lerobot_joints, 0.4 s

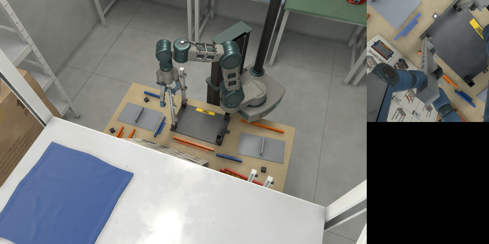R joints 98 25 1 84 5 95 -158, -138 -432 380, 1 0 -100, 86 51 1, 13, tips 0 -16 156, 98 0 156, 0 16 157, -97 0 156. Torso joints 588. Base. Camera 626 -888 1481, -44 30 -85, 62 78 -4
{"j1.pos": 97.8, "j2.pos": 24.7, "j3.pos": 1.0, "j4.pos": 84.3, "j5.pos": 4.9, "j6.pos": 95.4, "j7.pos": -158.0, "grip.pos": 8, "thumb_x.pos": 0.0, "thumb_y.pos": -16.0, "thumb_z.pos": 156.3, "index_x.pos": 97.5, "index_y.pos": 0.0, "index_z.pos": 155.6, "middle_x.pos": 0.0, "middle_y.pos": 16.4, "middle_z.pos": 157.1, "ring_x.pos": -96.7, "ring_y.pos": 0.0, "ring_z.pos": 155.8, "t1.pos": 588.3, "forward.pos": 0.0, "left.pos": 0.0, "turn_left.pos": 0.0}

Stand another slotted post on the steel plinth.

{"j1.pos": 85.9, "j2.pos": 38.4, "j3.pos": 6.0, "j4.pos": 83.2, "j5.pos": 17.0, "j6.pos": 91.4, "j7.pos": -171.9, "grip.pos": 0, "thumb_x.pos": 0.0, "thumb_y.pos": 2.5, "thumb_z.pos": 145.8, "index_x.pos": 97.6, "index_y.pos": 0.0, "index_z.pos": 155.6, "middle_x.pos": 0.0, "middle_y.pos": -15.6, "middle_z.pos": 135.1, "ring_x.pos": -96.8, "ring_y.pos": 0.0, "ring_z.pos": 155.7, "t1.pos": 588.5, "forward.pos": 0.0, "left.pos": 0.0, "turn_left.pos": 0.0}
